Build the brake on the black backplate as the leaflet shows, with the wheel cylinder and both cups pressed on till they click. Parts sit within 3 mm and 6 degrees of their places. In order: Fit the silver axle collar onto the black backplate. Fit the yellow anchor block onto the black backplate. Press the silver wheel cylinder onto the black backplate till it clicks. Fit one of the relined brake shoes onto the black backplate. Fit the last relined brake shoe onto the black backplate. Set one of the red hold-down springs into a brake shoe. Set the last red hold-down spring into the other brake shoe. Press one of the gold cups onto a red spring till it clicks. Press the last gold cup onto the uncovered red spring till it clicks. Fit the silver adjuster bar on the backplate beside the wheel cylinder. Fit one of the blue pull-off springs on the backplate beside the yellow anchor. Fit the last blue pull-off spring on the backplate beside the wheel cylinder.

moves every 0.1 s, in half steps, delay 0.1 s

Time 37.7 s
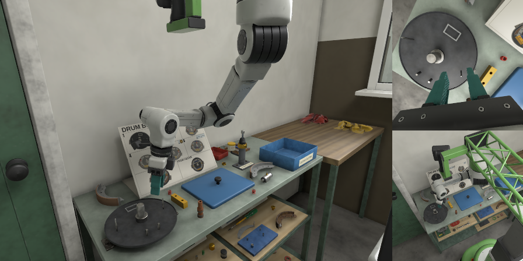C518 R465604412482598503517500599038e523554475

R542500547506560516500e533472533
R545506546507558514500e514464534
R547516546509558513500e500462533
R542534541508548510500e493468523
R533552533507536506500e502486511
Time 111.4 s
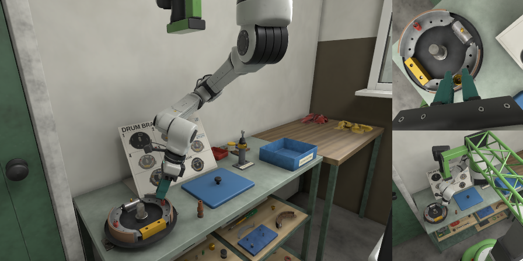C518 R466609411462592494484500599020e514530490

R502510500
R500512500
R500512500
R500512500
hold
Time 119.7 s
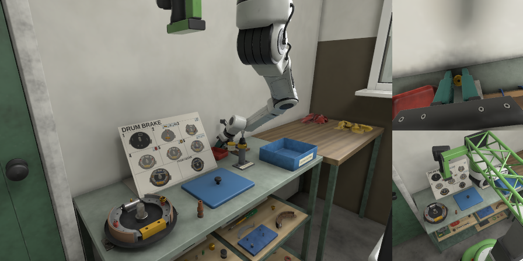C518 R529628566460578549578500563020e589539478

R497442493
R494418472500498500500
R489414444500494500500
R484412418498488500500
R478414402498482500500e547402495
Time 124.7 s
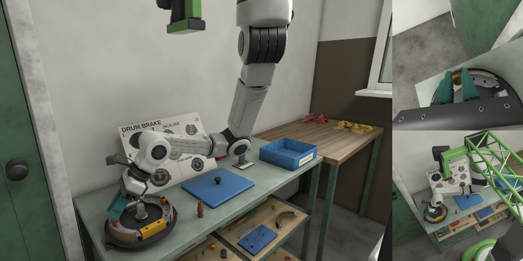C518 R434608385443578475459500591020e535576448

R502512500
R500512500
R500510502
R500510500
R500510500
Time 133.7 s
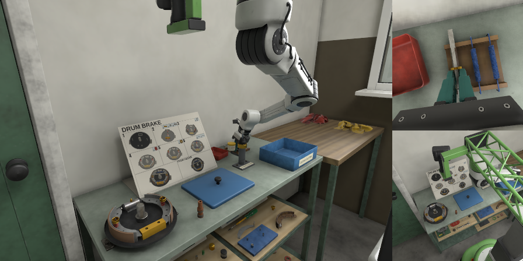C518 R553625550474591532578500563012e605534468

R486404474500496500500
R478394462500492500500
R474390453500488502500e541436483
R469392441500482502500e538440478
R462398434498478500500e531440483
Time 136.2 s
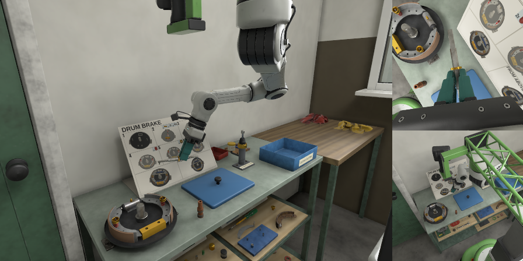C518 R482592443460591488470500595012e578531489

R423526410500468502500
R421526409500468500500e369550487
R421528409500468500500
R422530414500472502500
R434542431500484502500
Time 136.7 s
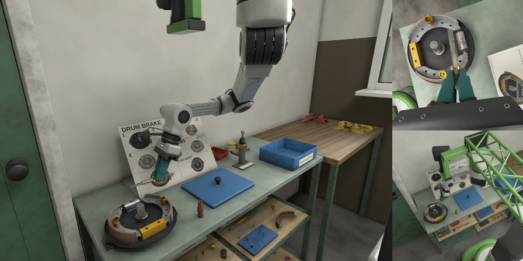C518 R461600419466591476443500582012e542544488

R450552451
R473554475
R490548491
R500528500
R501510502
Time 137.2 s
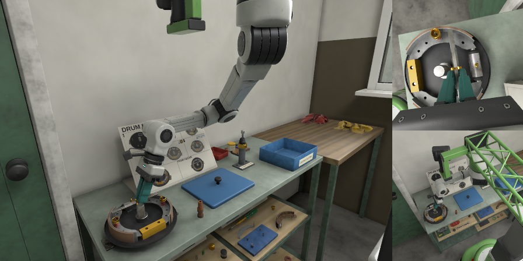C518 R450613407468591474437500578012e528552480

hold
hold
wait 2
R500502500
R500506500
R500510500
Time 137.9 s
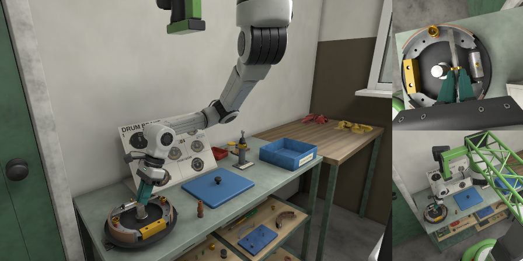C518 R450615407467591474437500578012e529552480

R500510500
R500510500
R500510500
R500512500
R500510500
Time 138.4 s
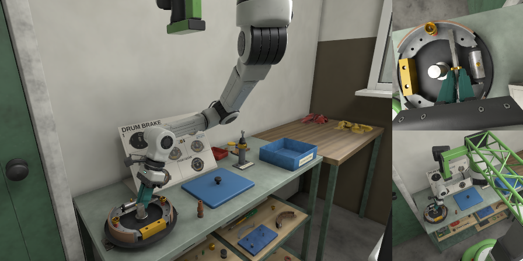C518 R450618407467591474437500578012e529553479

hold
R500498500
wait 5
R500500500500500500510
R500500500500500500507
hold
hold
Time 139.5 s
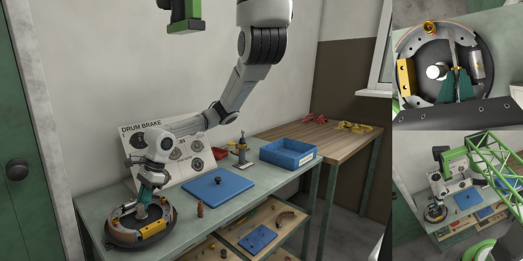C518 R450618407467591474437500578017e529553479

hold
R502480500
R502452500
R509430514500504500500
R523422534500508500540
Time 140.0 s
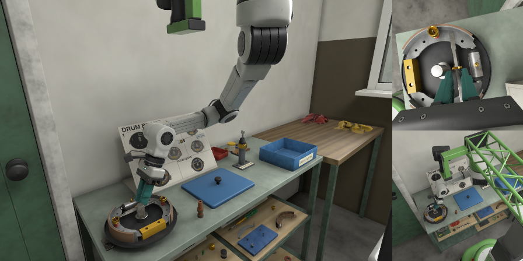C518 R450612408467591474437500578019e529552480

R538434558500524500540
R549458578500544500540
R557476590500554500540e614498506
R558482592500556500540e618498497
R558482592500556498540e611494489
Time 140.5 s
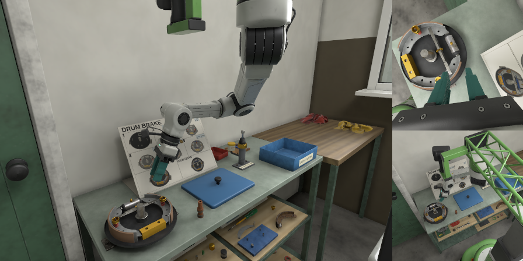C518 R462599426460591486466500594038e547546486

R558482592500558498537e607492484
R560482592500558500500
R562482593500556500500
R560480592500556500500
R560480592500556498500
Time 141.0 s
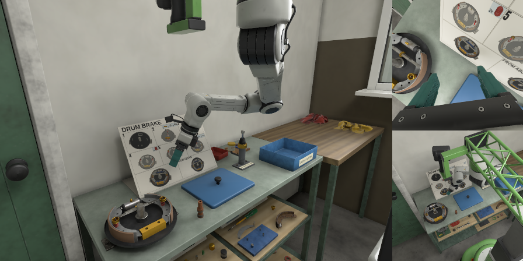C518 R478594451458590507517501599079e575544482

R562480593500556498500
R563480591500556498500
R563480591502558500500e557500460
R565482591502558500500e549502460
R565482591500556500500e539500466
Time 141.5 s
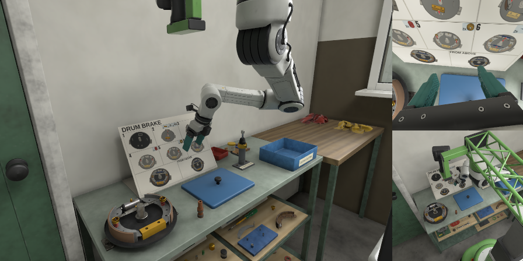C518 R494589475467591527564500577079e594541473

R565480591500556498500e529500472
R565480589500556498500
R566480588500556500500
R566480588502556500500
R566480588502558499500
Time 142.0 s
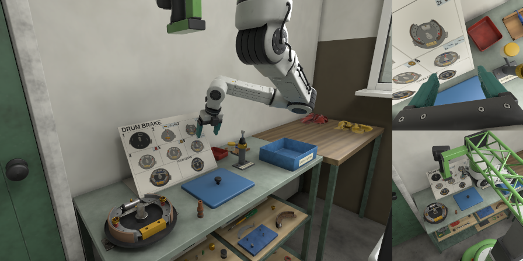C518 R512584498485591539594501535079e602541465

R566484588500558498500
R566488588500556500500
R566506586500556500500e500480518
R565530583500554498500e495484519
R563548581502552499500e490496514
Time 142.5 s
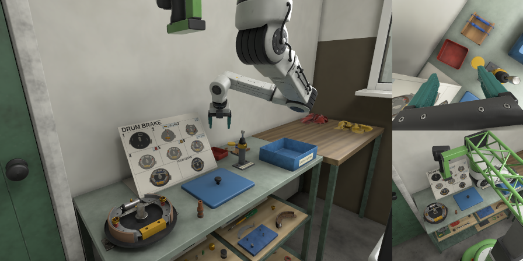C518 R529583521507591541599500484079e602540467

R558560575502552500500e486496517
R559564574502552500500e479502518
R560566576500550500500
R559566574500550500500e462514520
R559566574500550498500e459496535
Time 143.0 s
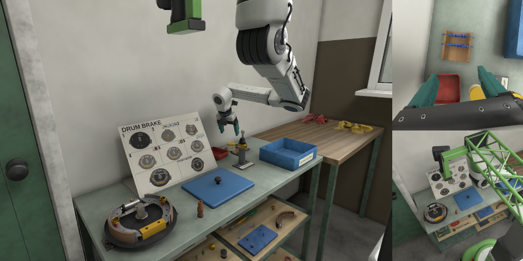C518 R545599542525591533580500440079e597540471

R555564571502540499500e461494534
R550562567502524500500
R537558552
R523552534
R510534517e487498509
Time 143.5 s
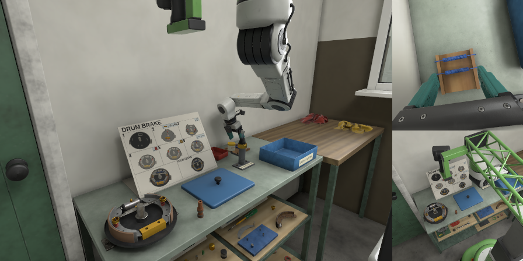C518 R558615558533591526562500422079e587540478

hold
hold
R498500500500500500500
hold
hold
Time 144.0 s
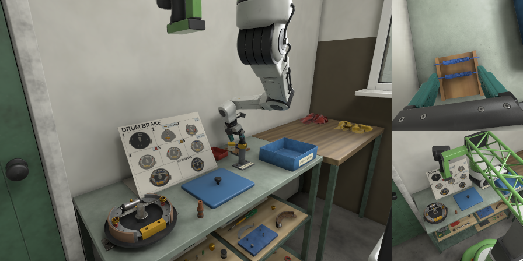C518 R559618560533591526563500422079e586540479

R505512505
R510526511
R508530508
R505526503500500500460
R502516500500500500460
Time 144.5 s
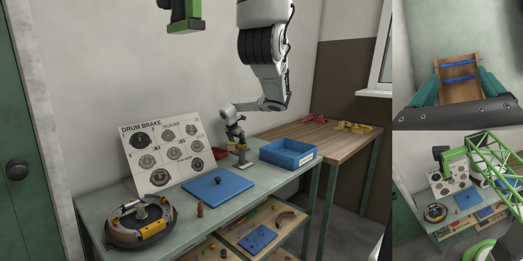C518 R560623561533591526563500422079e583541480

R500506500502500500460
R500500500502500500460
R500500500500500500460
R500500500500500500490
R500500500500500500490
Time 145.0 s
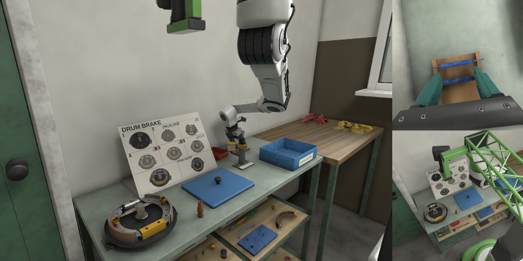C518 R560625561533591527563500422065e583542480

R502500499500500500490
hold
R500500500
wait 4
R497474495
R491446487
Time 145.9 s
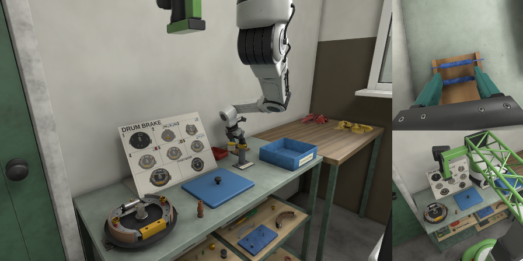C518 R560625561533591527563500422065e583542480

R475424467500494500500
R457420447498488500500
R446416432498482500500
R440418424498478500500
R437420419500476500500
